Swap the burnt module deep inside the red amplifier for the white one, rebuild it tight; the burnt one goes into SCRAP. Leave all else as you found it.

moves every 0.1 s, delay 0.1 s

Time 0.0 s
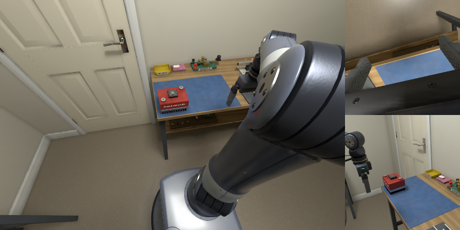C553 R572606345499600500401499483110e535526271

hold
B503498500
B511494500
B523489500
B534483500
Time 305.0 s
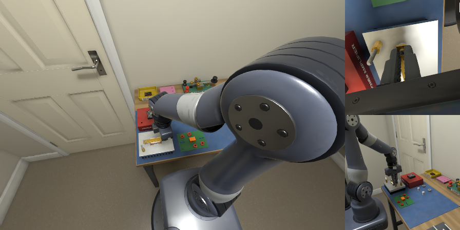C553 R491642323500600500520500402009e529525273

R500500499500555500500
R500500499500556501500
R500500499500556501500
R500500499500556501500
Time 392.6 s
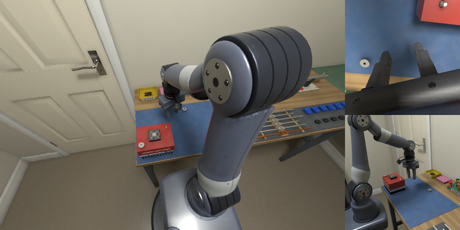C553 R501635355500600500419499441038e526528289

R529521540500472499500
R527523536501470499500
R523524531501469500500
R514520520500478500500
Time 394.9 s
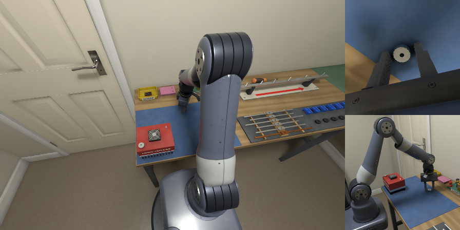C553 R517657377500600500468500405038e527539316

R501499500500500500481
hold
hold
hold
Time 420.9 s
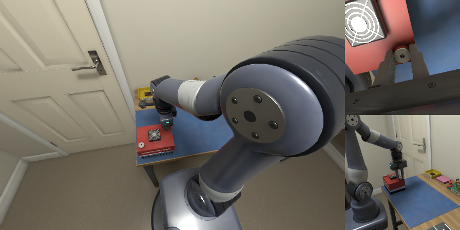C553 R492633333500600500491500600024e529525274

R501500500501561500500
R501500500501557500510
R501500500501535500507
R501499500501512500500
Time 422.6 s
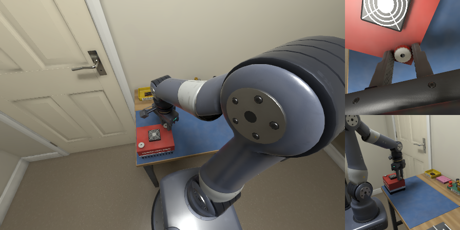C553 R492633333500600500422500563031e529525274

R501500500500441500500
R501500500500441500500
R501499500500442499500
R500499500500441499500
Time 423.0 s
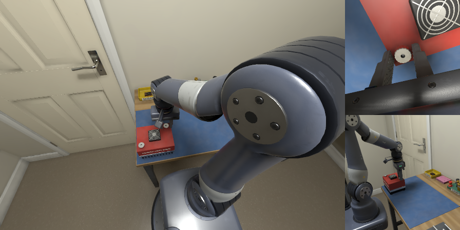C553 R493633333500600500400500491031e530525274

R500500500499441500500
R501500500499441500500
R501500500500441500500
R501500500500441500500
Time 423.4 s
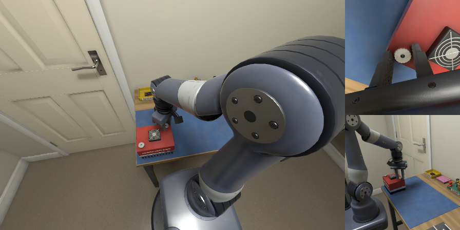C553 R492633333500600500453500412031e529525274

R500500499500441500500
R500499500500445500488
R501499500500465499500
R501500500
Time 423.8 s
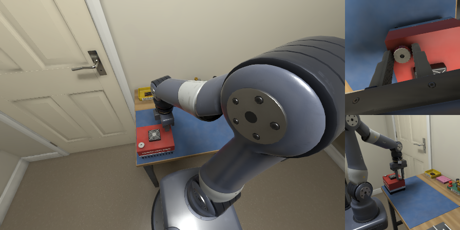C553 R492633333500600500527500404031e529525274

R501500500500498500500
hold
R501500500500500500494
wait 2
R501500500500506500500
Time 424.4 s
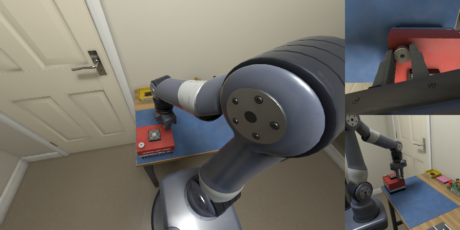C553 R492633333500600500547500412024e529525274

R501500500500513500500
R501500500500520500500
R501500500500527500500
R501500500500534500500
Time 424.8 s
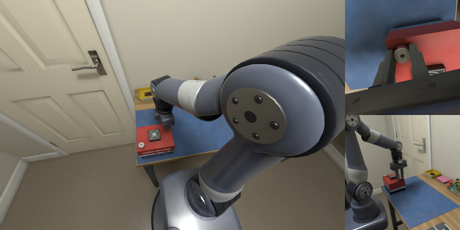C553 R492633333500600500525500403024e529525274

R501500500500539500500
R501500500501541500500
R501500499501542500500
R501500499501542500500
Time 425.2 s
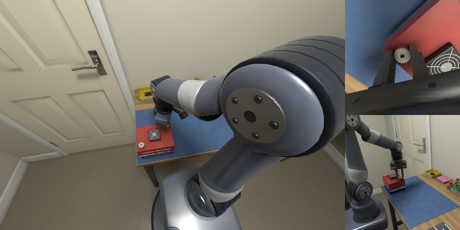C553 R492633333500600500468500405024e529525274

R501500499500542500500
R501500499500542500500
R501500499500542500500
R501500500501542500500
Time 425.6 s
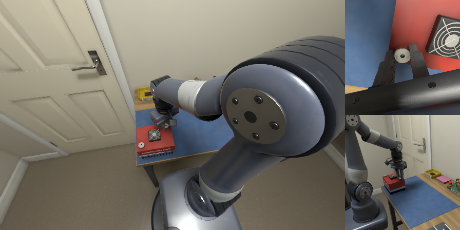C553 R492633333500600500418500443024e529525274

R501500500501542500500
R501500500501542500500
R501500500500540500500
R501500500500535500500
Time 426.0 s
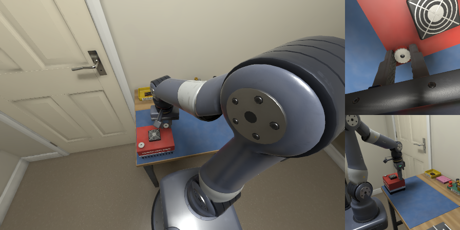C553 R492633333500600500400500502024e529525274

R501500500500528500500
R501500500500525500500
R501500500501524500500
R501500500501524500500
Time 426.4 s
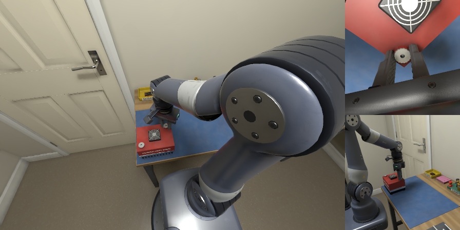C553 R492633333500600500410500543024e529525274

R501500500500525500500
R501500500500525501500
R501500500500524500500
R501500500500517500500
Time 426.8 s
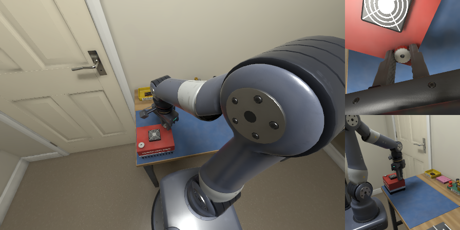C553 R492633333500600500432500573024e529525274

R501500500500498500500
hold
hold
hold
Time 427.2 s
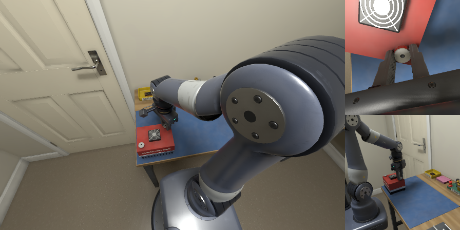C553 R492633333500600500434500575024e529525274

hold
R501500500500508500500
R501500500500516500500
R501500500500513500500
hold
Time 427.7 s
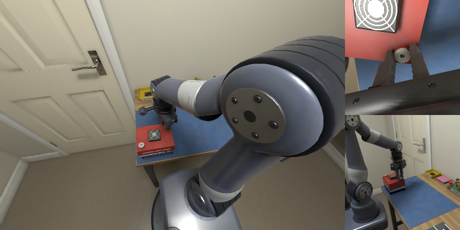C553 R492633333500600500444500583024e529525274

hold
R500500500500501500510
R500500500500501500508
hold
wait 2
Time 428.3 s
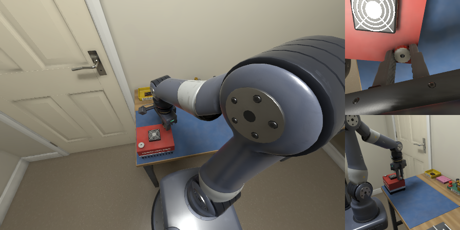C553 R492633333500600500446500584024e529525274

hold
hold
hold
R501489500
R501478498500498500500
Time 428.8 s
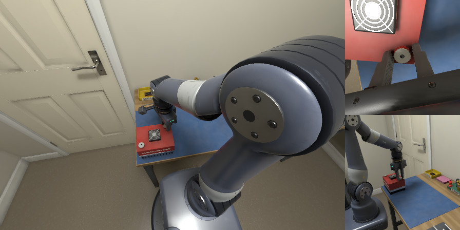C553 R492633333500600499446501584032e529525274

R503471492500486500500
R504470485500473500528
R506468476500469500500
R507467469500471500500
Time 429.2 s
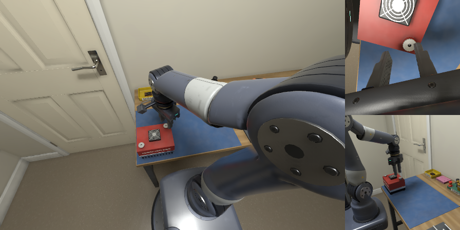C553 R493621328500600500426500567042e534525266

R508467465500473500500
R508469464499475500500
R508471464499475500500
R508472463499473500500
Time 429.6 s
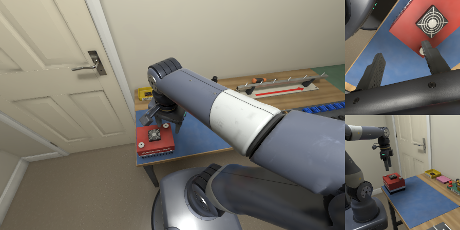C553 R496607314500600500406500533060e547528250

R508475464499471499500
R507480468500471499500
R504490478499477500500
R503499488499484500500
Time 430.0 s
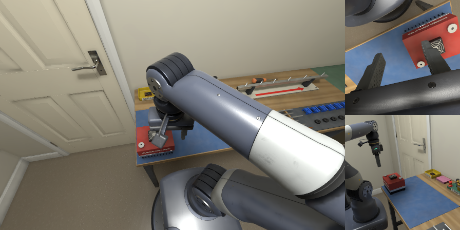C553 R499597300500600501400500496060e561533241

R501502495499492500500
hold
hold
R500500501
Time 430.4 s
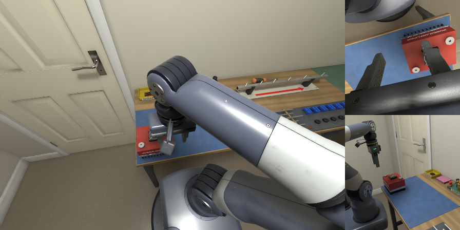C553 R500597297500600500402500480060e564534240

hold
hold
R500500501
hold
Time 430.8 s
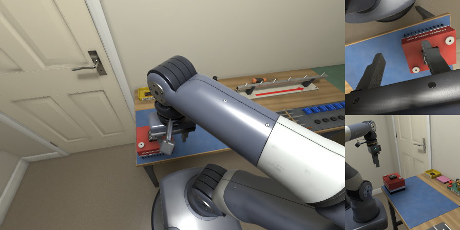C553 R500597297500600500402500481060e564534240

hold
hold
hold
hold
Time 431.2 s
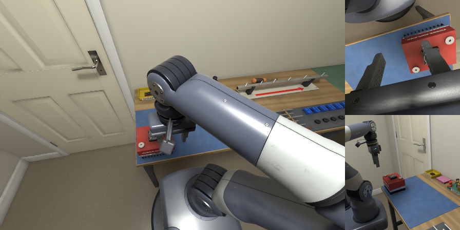C553 R500597297500600500402500481060e563534240

done
